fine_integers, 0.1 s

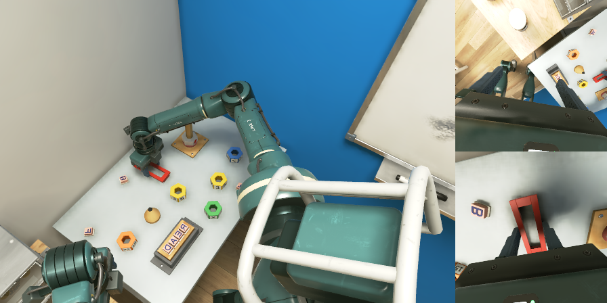R 377 -538 22, 0 0 -100, -59 -81 -1, 45. L 411 -66 304, 0 0 -100, 0 -100 0, 110. Base. Camera 221 101 1018, -9 -56 -82, -99 11 4
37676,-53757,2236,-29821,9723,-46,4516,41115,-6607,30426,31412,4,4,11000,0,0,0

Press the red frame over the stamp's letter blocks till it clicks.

37672,-53791,2200,-29834,9735,-71,2810,41127,-6620,30416,31415,5,1,11000,3,-3,0
